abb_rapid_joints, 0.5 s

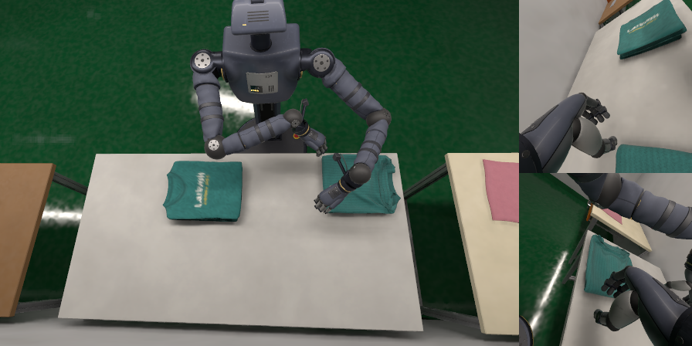R joints 76 -5 -87 108 52 -71 46, 315 219 942, 0 0 -100, 37 93 0, 37, tips 15 21 124, 21 72 125, 4 73 125, -13 73 122, -27 75 109. L joints 49 50 -38 95 83 -76 -28, 559 247 942, 0 0 -100, -53 85 0, 36, tips 15 -21 124, 21 -72 126, 4 -72 125, -12 -73 122, -27 -75 109. Torso joints 676. Base. Camera 859 56 2107, -34 -6 -94, -1 100 -6
T_ROB_R: MoveAbsJ [75.9,-4.8,-87.1,108.1,52.2,-71.1,45.8], vmax, fine, tool0;
T_ROB_R: g_MoveTo 36.5;
T_ROB_R: Set_thumb [15.3,21.0,124.3];
T_ROB_R: Set_index [20.8,72.4,124.9];
T_ROB_R: Set_middle [4.1,72.5,125.2];
T_ROB_R: Set_ring [-12.6,72.5,121.6];
T_ROB_R: Set_little [-27.4,74.8,109.5];
T_ROB_L: MoveAbsJ [49.3,49.9,-37.7,94.7,82.8,-76.5,-28.5], vmax, fine, tool0;
T_ROB_L: g_MoveTo 36.0;
T_ROB_L: Set_thumb [15.4,-21.2,124.3];
T_ROB_L: Set_index [20.8,-72.3,125.5];
T_ROB_L: Set_middle [4.3,-72.0,125.2];
T_ROB_L: Set_ring [-12.3,-73.0,121.5];
T_ROB_L: Set_little [-27.3,-74.9,109.4];
Set_torso [676.4];
Set_base [0.0,0.0,0.0];

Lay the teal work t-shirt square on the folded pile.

T_ROB_R: MoveAbsJ [75.3,-6.6,-87.7,104.5,52.1,-69.6,44.1], vmax, fine, tool0;
T_ROB_R: g_MoveTo 42.4;
T_ROB_R: Set_thumb [15.3,18.0,124.3];
T_ROB_R: Set_index [20.8,75.5,124.9];
T_ROB_R: Set_middle [4.1,75.5,125.2];
T_ROB_R: Set_ring [-12.6,76.5,121.6];
T_ROB_R: Set_little [-27.4,77.8,109.5];
T_ROB_L: MoveAbsJ [49.0,49.8,-37.6,92.2,84.3,-76.7,-32.9], vmax, fine, tool0;
T_ROB_L: g_MoveTo 42.4;
T_ROB_L: Set_thumb [15.4,-18.2,124.3];
T_ROB_L: Set_index [20.9,-75.3,125.6];
T_ROB_L: Set_middle [4.3,-76.0,125.2];
T_ROB_L: Set_ring [-12.3,-76.0,121.5];
T_ROB_L: Set_little [-27.2,-77.9,109.4];
Set_base [0.0,0.0,0.1];
